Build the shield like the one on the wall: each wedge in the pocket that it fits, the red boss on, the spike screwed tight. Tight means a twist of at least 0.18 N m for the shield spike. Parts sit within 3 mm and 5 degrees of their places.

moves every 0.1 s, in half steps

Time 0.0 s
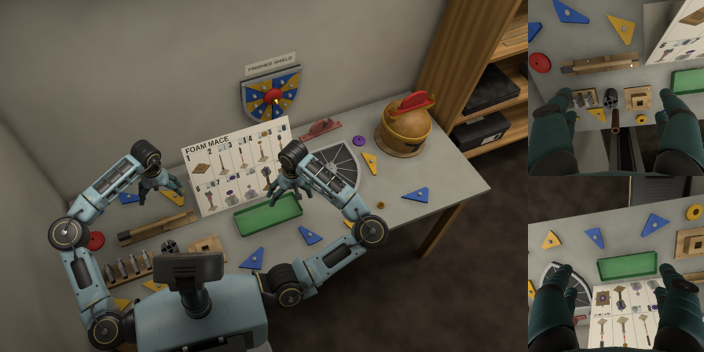C556 R519810437500600500403500476112t519434631i519566631m481566631r481434631e570773384 L411812441500600500597500524112t519566631i519434631m481434631r481566631e365769380

R499498497t500501500i500499500m500499500r500501500 L499498497t500499500i500501500m500501500r500499500
Rt500512500i500488500m500488500r500512500 L499484497t500488500i500512500m500512500r500488500
L497460496500502500500
Rt500511499i500489499m500489499r500511499 L497432492500504500500t500489500i500511500m500511500r500489500
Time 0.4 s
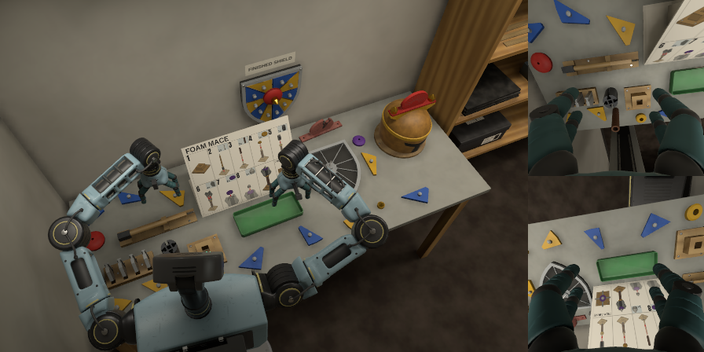C556 R519810437500600500403500476094t519445631i519556632m481556632r481444632e570773384 L411809441500600500597500524095t519555631i519444631m481444631r481556631e366769380

Rt500511499i500490499m500490499r500510499 L497414488500506500500t500489500i500511500m500511500r500489500
Rt500512500i500489500m500489500r500511500 L497412479t500489500i500511500m500511500r500489500
Rt500513500i500488500m500488500r500512500 L494424471500504500500t500489500i500511500m500511500r500489500
Rt500513500i500488500m500488500r500512500 L494444466500504500500t500489500i500510500m500510500r500489500
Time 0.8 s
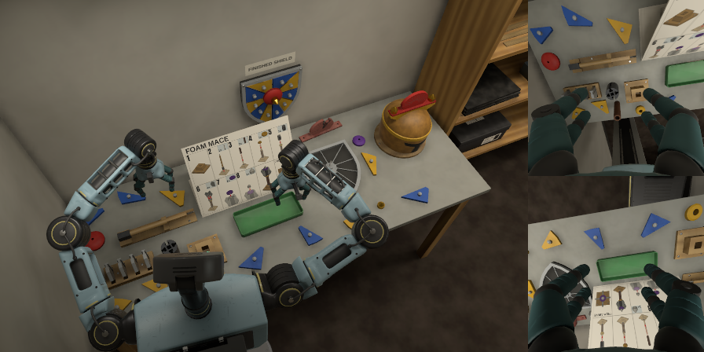C556 R519810437500600500403500476067t519460631i519543631m481543631r481457631e570773384 L411796438500600500598500521070t519542631i519456631m481456631r481544631e368764379

Rt500512500i500488500m500488500r500512500 L492464467t500489500i500511500m500511500r500489500e489478481
Rt500512500i500488500m500488500r500512500 L493482472t500489500i500511500m500511500r500489500e489480481
Rt500512500i500488500m500488500r500512500 L497492479t500488500i500511500m500511500r500488500e492482485
Rt500512500i500488500m500488500r500512500 L498496486t500488500i500512500m500512500r500488500e495488491
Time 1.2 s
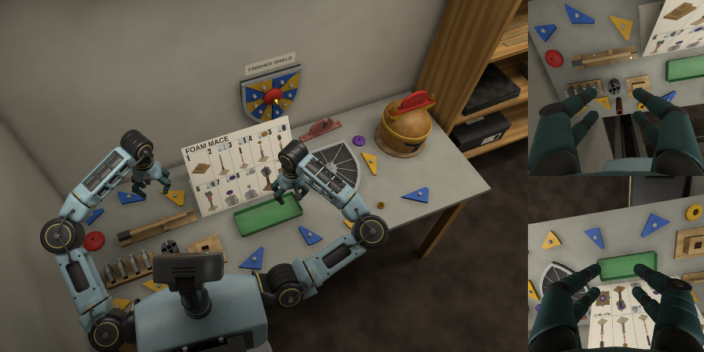C556 R519809437500600500403500476039t519475631i519530631m481530631r481470631e570773384 L411793434500600500598500520044t519528632i519468632m481468632r481531632e366760376

Rt500505500i500488500m500488500r500512500 Li500512500m500512500r500488500e500492496
Rt500504500i500495500m500495500r500505500 Lt500494499i500508499m500508499r500494499
Ri500495500m500495500r500505500 Lt500496499i500506499m500506499r500494499
Rt500508498i500490497m500490497r500510497 Lt500495499i500506498m500506498r500493498
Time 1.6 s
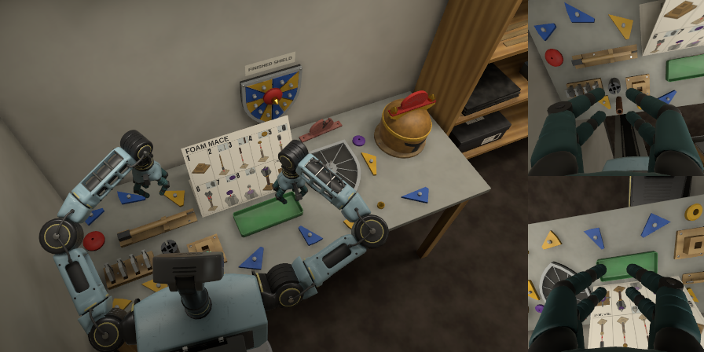C556 R519810437500600500403500476024t519481631i519521631m481521631r481479631e570773384 L410793434500600500598500520026t519520631i519478631m481478631r481522631e366759375

Rt500501499i500497499m500497499r500503499 Lt500489496i500517494m500517494r500482494
Rt500499500i500499500m500499500r500501500 Lt500496499i500507498m500507498r500493498
Rt500497501i500503501m500503501r500497501 Lt500490496i500516494m500516494r500485494
R497498496i500502501m500502501r500498501 L497500496t500506502i500493503m500493503r500508503
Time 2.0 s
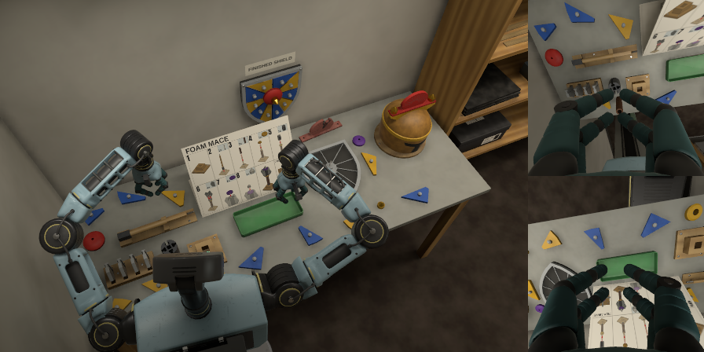C556 R519809437500600500403500476021t519481631i519518631m481518631r481482631e570773384 L410793434500600500598500520003t519510628i519492627m481492627r481508627e366759375

L496500494t500507503
R496498494
hold
Lt500501500
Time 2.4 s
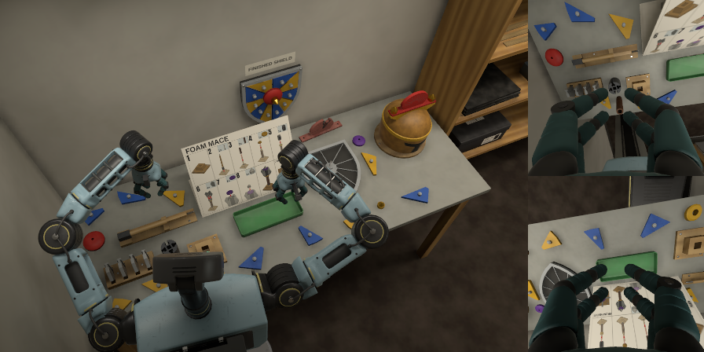C556 R519809437500600500403500476022t519481631i519519631m481519631r481481631e570773383 L410793433500600500598500520021t519519631i519482631m481482631r481519631e365759375

R499498497 L499498497
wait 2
B501499499
B506494496
B514484490
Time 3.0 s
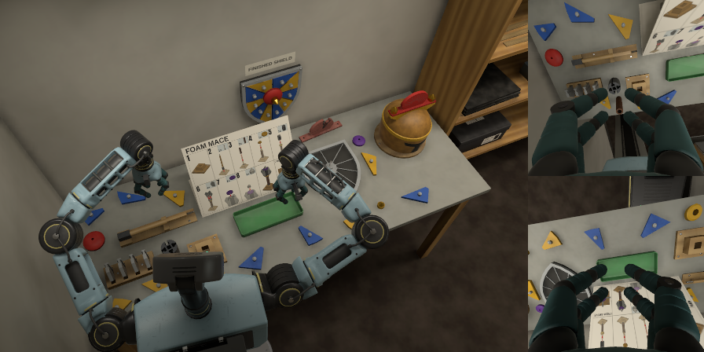C556 R519809437500600500403500476022t519481631i519519631m481519631r481481631e571773384 L411793433500600500598500520022t519519631i519481631m481481631r481519631e366759376

B524473483
B533464477
B539457473
B542453471
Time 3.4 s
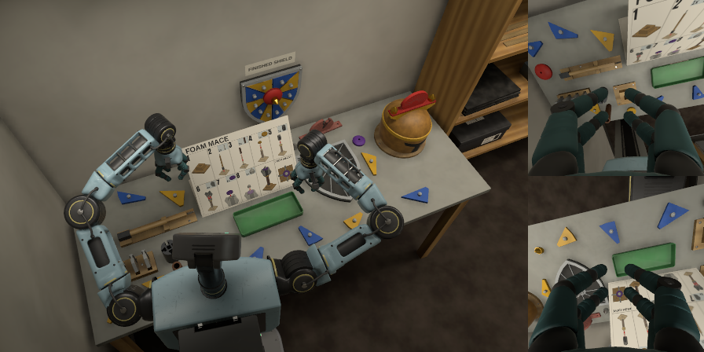C556 R533809446500600500402500481022t519481631i519519631m481519631r481481631e585773392 L425793449500600500599500515022t519519631i519481631m481481631r481519631e380759397

B542451470
R499496493 B541454471
B537459474
B530466479
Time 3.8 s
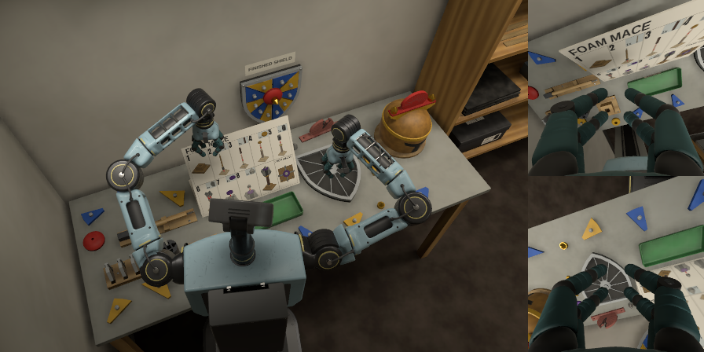C556 R562810463500600500401500490022t519481631i519519631m481519631r481481631e605773402 L455793475499600500600501506022t519519631i519481631m481481631r481519631e401759424

B522475485
B512487491
hold
hold
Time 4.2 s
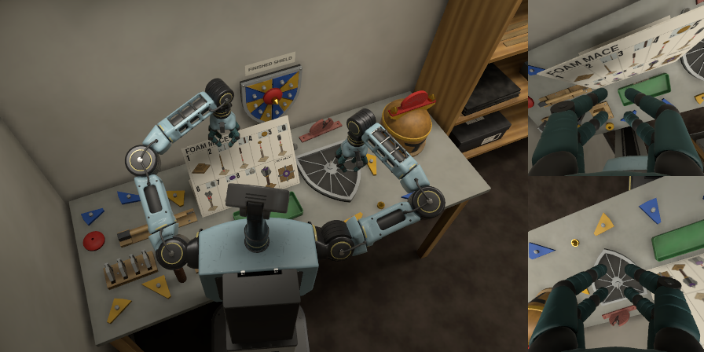C556 R572810467500600500400500493022t519481631i519519631m481519631r481481631e613773405 L464793483499600500600501503022t519519631i519481631m481481631r481519631e408759433

hold
hold
hold
hold
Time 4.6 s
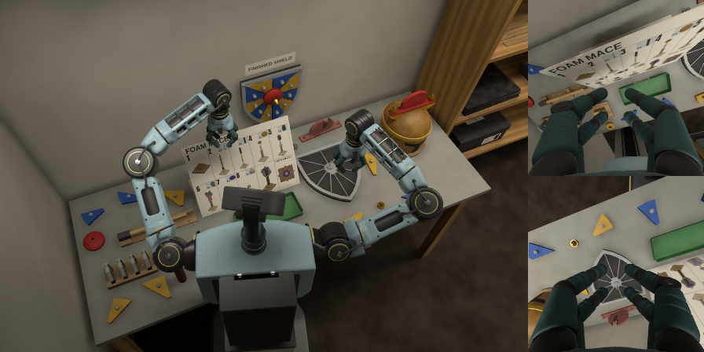C556 R571809467500600500400500493022t519481631i519519631m481519631r481481631e612773405 L463793482500600500600500503022t519519631i519481631m481481631r481519631e409759433

hold
hold
hold
hold
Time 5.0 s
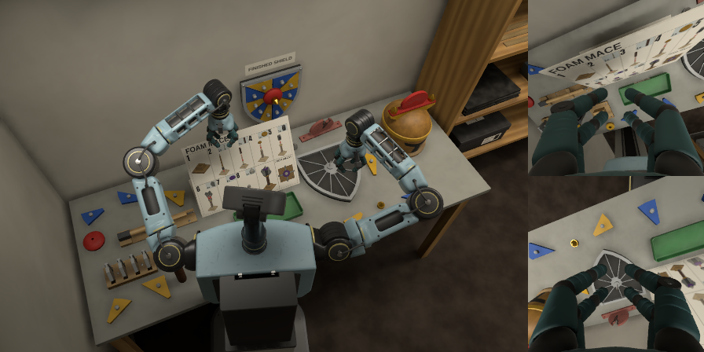C556 R571809467500600500400500493022t519481631i519519631m481519631r481481631e612773405 L463793482500600500600500503022t519519631i519481631m481481631r481519631e409759433

hold
R516504481500508500500
R534512463500520500500e519554474
R557538443500536500500e530594452
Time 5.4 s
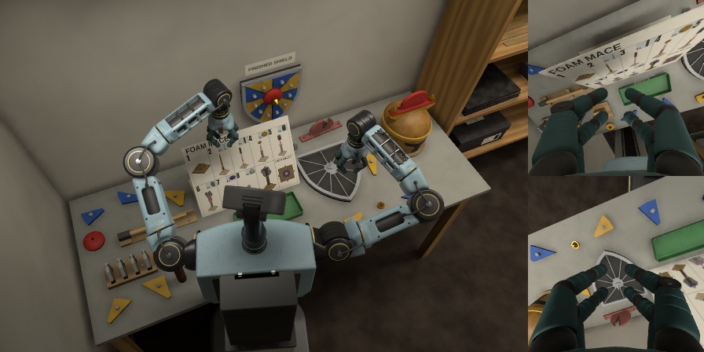C556 R573810465500600500400500496022t519481631i519519631m481519631r481481631e614776404 L463793482500600500600500503022t519519631i519481631m481481631r481519631e409759433

R570570434500550500500e527618435
R569606436500562500500e520620423
R558634446498568499500e511606414
R541648458498570499500e502578419
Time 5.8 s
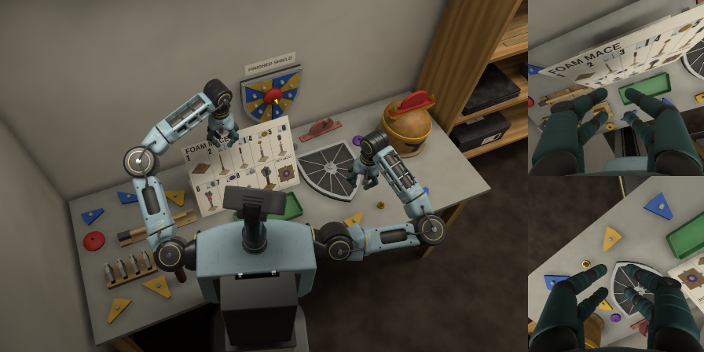C556 R582821457499600500402499521022t519481631i519519631m481519631r481481631e618795392 L464793482500600500600500503022t519519631i519481631m481481631r481519631e409759433

R527650468499568497500e497548434
R517638479499562497500
R509622486501554498500
R504602491501542498500
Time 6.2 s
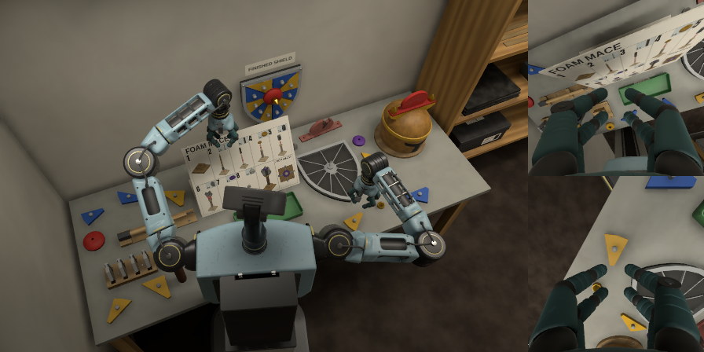C556 R587847453500600500418500557022t519481631i519519631m481519631r481481631e617801383 L463793482500600500600500503022t519519631i519481631m481481631r481519631e409759433

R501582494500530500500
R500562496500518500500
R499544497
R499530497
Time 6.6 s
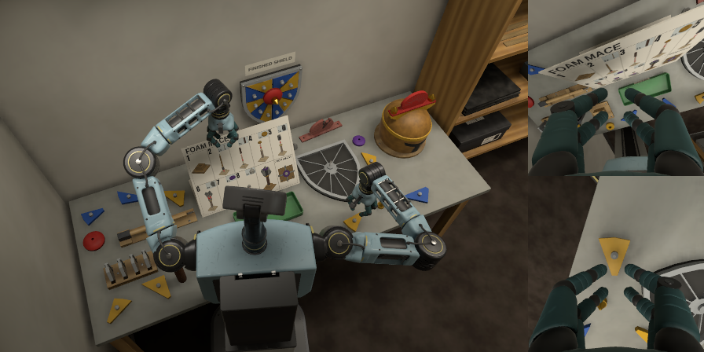C556 R588858452500600499427500568022t519481631i519519631m481519631r481481631e617801382 L464793482500600500600500503022t519519631i519481631m481481631r481519631e409759433

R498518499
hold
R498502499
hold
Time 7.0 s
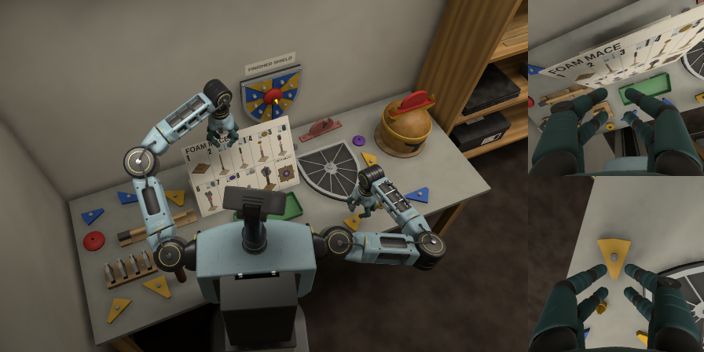C556 R588861452500600499427500568022t519481631i519519631m481519631r481481631e617801382 L464793482500600500600500503022t519519631i519481631m481481631r481519631e409759433

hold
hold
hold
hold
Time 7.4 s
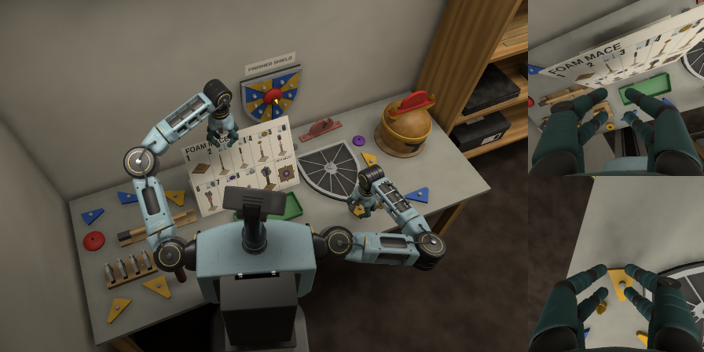C556 R588861452500600500427500568022t519481631i519519631m481519631r481481631e617801382 L464793482500600500600500503022t519519631i519481631m481481631r481519631e409759433

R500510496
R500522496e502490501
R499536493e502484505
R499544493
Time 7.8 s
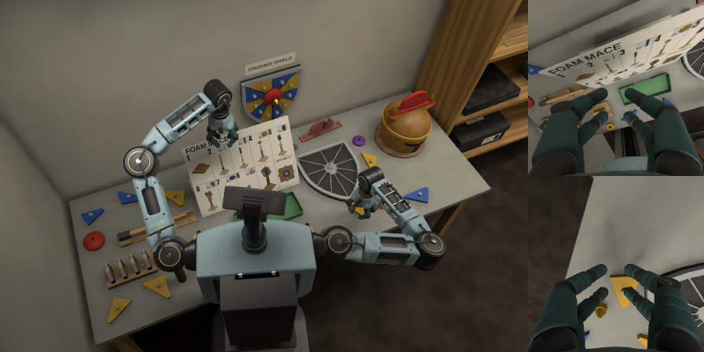C556 R588864452500600500427500568022t519481631i519519631m481519631r481481631e618800382 L464793482500600500600500503022t519519631i519481631m481481631r481519631e409759433

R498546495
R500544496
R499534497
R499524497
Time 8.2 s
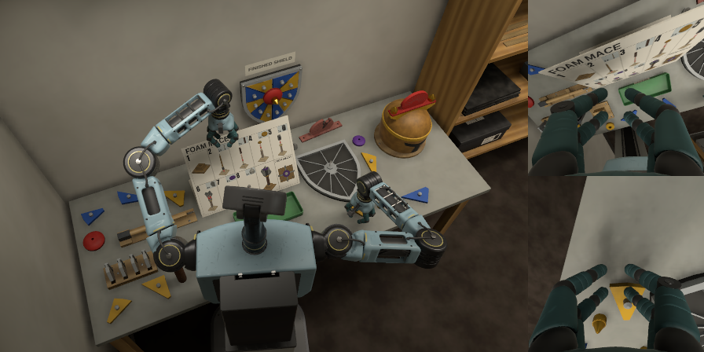C556 R588871451500600499427500568022t519481631i519519631m481519631r481481631e618799383 L464793482500600500600500503022t519519631i519481631m481481631r481519631e409759433

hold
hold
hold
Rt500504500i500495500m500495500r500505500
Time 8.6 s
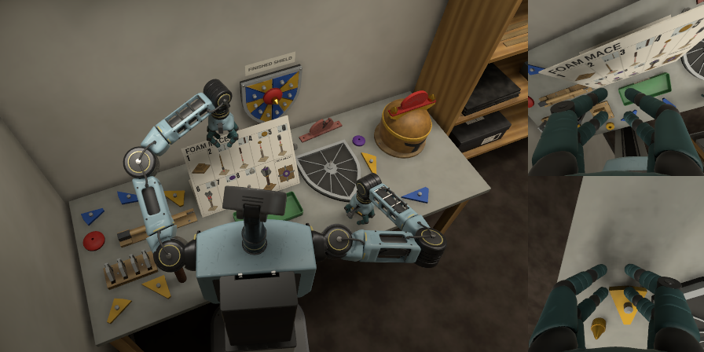C556 R588873451500600500427500568022t519481631i519519631m481519631r481481631e618799383 L463793482500600500600500503022t519519631i519481631m481481631r481519631e409759433

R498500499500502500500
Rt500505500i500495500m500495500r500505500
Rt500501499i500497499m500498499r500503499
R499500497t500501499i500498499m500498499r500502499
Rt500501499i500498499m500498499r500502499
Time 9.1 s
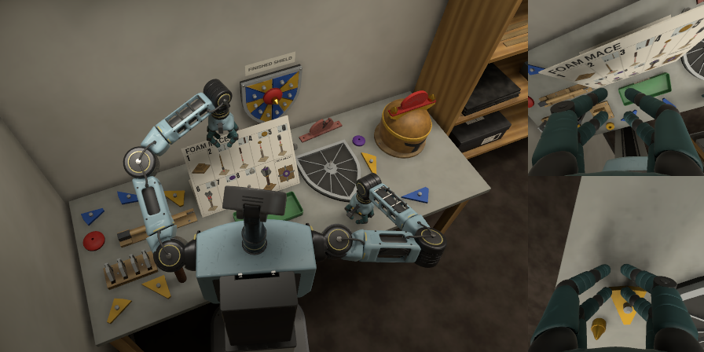C556 R588873451500600500427500569012t519485630i519514631m481514631r481486631e618798384 L463793482500600500600500503022t519519631i519481631m481481631r481519631e409759433

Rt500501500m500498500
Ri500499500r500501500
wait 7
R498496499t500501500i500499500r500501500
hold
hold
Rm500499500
